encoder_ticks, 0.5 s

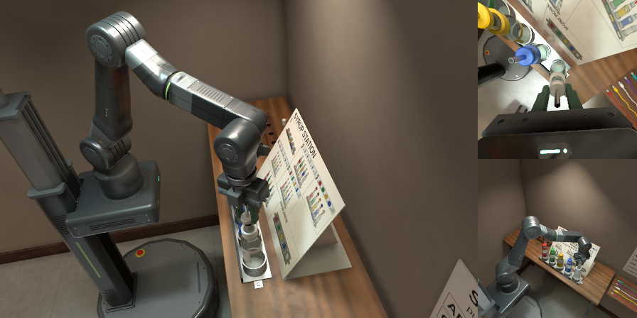R joints 38 37 70 0 73 -87, 456 -390 224, 0 0 -100, 76 -65 0, 32. Torso joints 501. Base. Camera 425 -963 892, 4 76 -65, 98 -15 -11
2478,2473,2845,2048,2874,1055,32,501,0,0,2048

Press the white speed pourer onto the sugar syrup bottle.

2478,2487,2861,2049,2844,1054,0,501,0,0,2048
